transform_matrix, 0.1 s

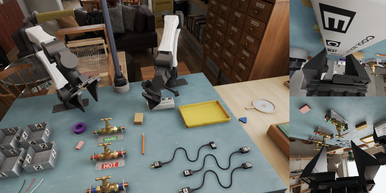R 292 -151 944, 44 42 -79, -73 68 -4, 75. L 220 131 801, -8 -59 -80, 98 -18 4, 56. Camera 906 -16 1432, -76 13 -63, 23 97 -8
right matrix: -0.525 -0.729 0.439 0.292 -0.598 0.683 0.419 -0.151 -0.606 -0.043 -0.795 0.944; gripper: 0.075
left matrix: 0.166 0.983 -0.080 0.220 0.785 -0.181 -0.593 0.131 -0.597 0.036 -0.801 0.801; gripper: 0.056

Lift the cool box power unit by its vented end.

right matrix: -0.524 -0.730 0.438 0.292 -0.599 0.682 0.420 -0.151 -0.605 -0.042 -0.795 0.944
left matrix: 0.173 0.982 -0.078 0.221 0.781 -0.186 -0.596 0.131 -0.600 0.042 -0.799 0.801; gripper: 0.066
